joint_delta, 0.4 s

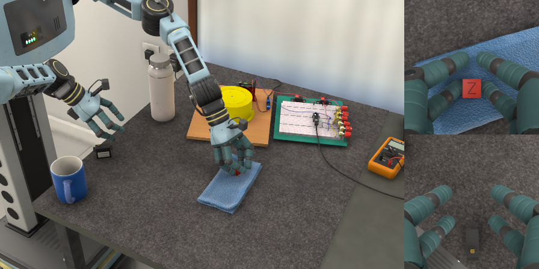R joints 101 39 -127 142 -153 56 -2, 365 -34 847, 49 40 -78, 63 -78 0, 38, tips 19 -27 131, 19 27 131, -19 27 131, -19 -27 131. L joints 78 5 -104 42 -108 40 -54, 708 46 786, 56 -15 -81, -26 -97 0, 6, tips 19 12 130, 19 -10 129, -19 -16 131, -19 17 131. Torso joints 640. Camera 1095 -855 1627, -39 70 -60, 87 49 0

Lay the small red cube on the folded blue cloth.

R500501498499502495497477t500507498i500490498m500490498r500510498 L506503501508500506503532t500515501i500483502m500489500r500510500
